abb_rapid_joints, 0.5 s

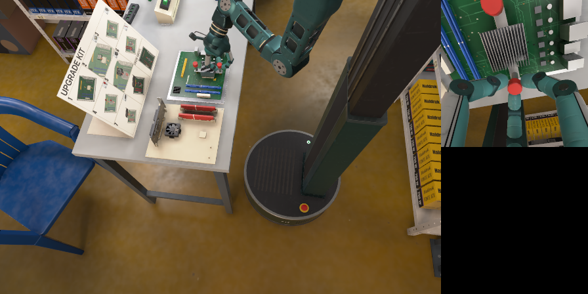R joints 38 3 105 41 -101 103, 372 -139 65, 0 0 -100, -66 -76 0, 19, tips 0 -19 152, 16 9 152, -14 8 152. Torso joints 823. Base. Camera 158 593 968, 15 -39 -91, -98 -18 -9
MoveAbsJ [37.9,2.7,104.5,40.7,-101.0,103.3], vmax, fine, tool0;
g_MoveTo 19.3;
Set_thumb [0.0,-18.8,151.7];
Set_index [16.1,9.3,151.8];
Set_middle [-14.2,8.2,152.1];
Set_torso [822.9];
Set_base [0.0,0.0,0.0];

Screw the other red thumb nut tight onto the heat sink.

MoveAbsJ [37.1,-0.3,108.1,36.8,-91.2,117.1], vmax, fine, tool0;
g_MoveTo 0.2;
Set_thumb [0.0,-10.5,148.6];
Set_index [4.7,2.6,146.6];
Set_middle [-3.1,2.1,146.0];
Set_base [-0.1,0.0,0.0];
